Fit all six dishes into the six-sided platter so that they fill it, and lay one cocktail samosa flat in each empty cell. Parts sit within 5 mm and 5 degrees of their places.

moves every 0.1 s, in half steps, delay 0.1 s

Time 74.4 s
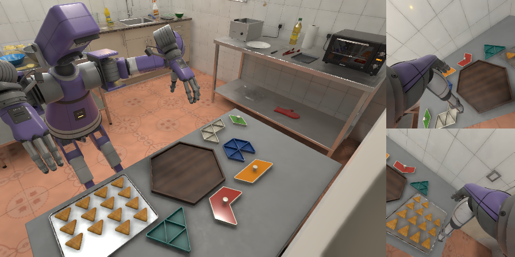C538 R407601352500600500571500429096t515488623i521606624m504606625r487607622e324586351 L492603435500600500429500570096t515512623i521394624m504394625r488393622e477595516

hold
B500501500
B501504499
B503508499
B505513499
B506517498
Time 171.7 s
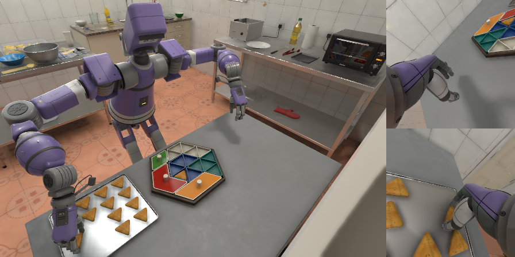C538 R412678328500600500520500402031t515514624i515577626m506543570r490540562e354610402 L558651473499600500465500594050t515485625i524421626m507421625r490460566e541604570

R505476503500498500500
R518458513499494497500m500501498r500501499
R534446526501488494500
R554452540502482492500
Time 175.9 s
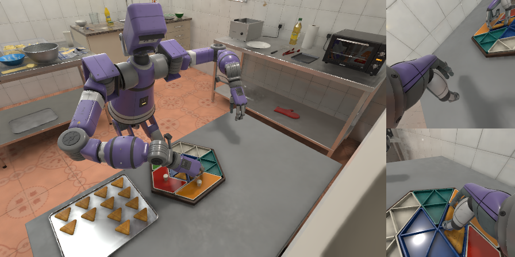C538 R505673398513589543596500470032t515514625i515577625m506544566r490542559e401628388 L558651473499600500465500594050t515485625i524421626m507421625r490460566e541604570

Rt500494500i500508500m500499504r500499504
Rt500496500i500506500m500500505r500499505
Rm500500505r500499505
Rm500500504
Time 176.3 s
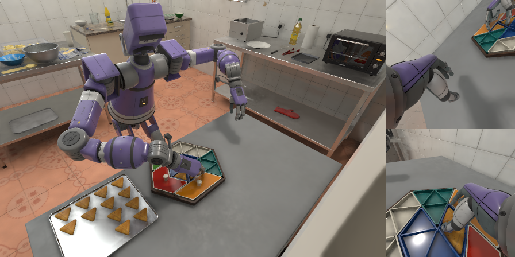C538 R505673398513589543596500470040t515509625i515584625m506544571r490541564e401628388 L558651473499600500465500594050t515485625i524421626m507421625r490460566e541604570

R495490497500502500500r500499502
R486478493500504500500
R463470481495512502500m500500501
R438468471492520503500
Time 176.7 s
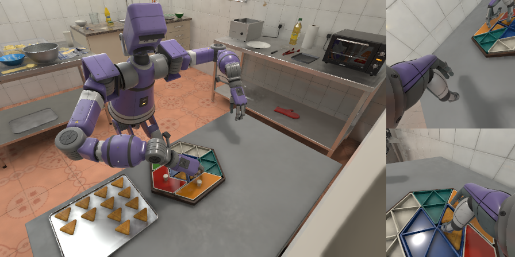C538 R502669396514590541594500466040t515509625i515584625m506544574r490540566e397626387 L558651473499600500465500594050t515485625i524421626m507421625r490460566e541604570

R416474462489526504500
R407486458488530505500
R404494456489532508500e414466519
R401498452488532510500e416464525
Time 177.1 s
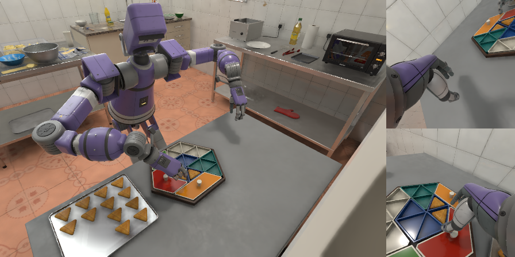C538 R482665387519594530584500446040t515509625i515584625m506544574r490540566e377619390 L558651473499600500465500594050t515485625i524421626m507421625r490460566e541604570

R403500453488530510500e420466529
R401500452488532510500
R401500452490532511500
R403500453490532511500
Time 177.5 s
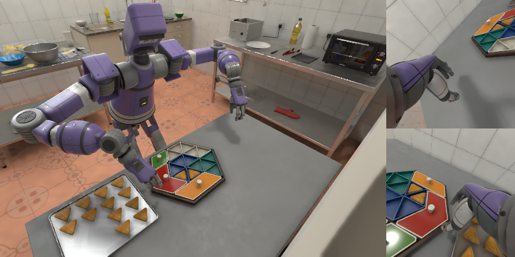C538 R461665376518597517569500428040t515509625i515584625m506544574r490540566e361612397 L558651473499600500465500594050t515485625i524421626m507421625r490460566e541604570

R404500454492532512500
R404498451492532512500
R404500451492532512500
R404500451493532514500
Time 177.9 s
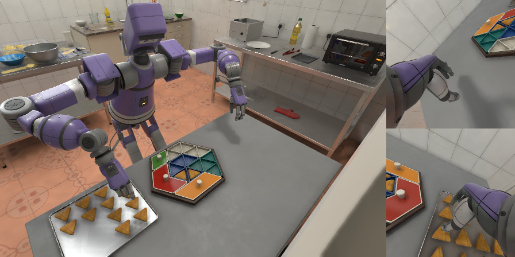C538 R440665365513599507550500414040t515509625i515584625m506544574r490540566e350605406 L558651473499600500465500594050t515485625i524421626m507421625r490460566e541604570

R404502451495532515500
R409504454495530513500
R416506458496528512500
R423508461496526512500
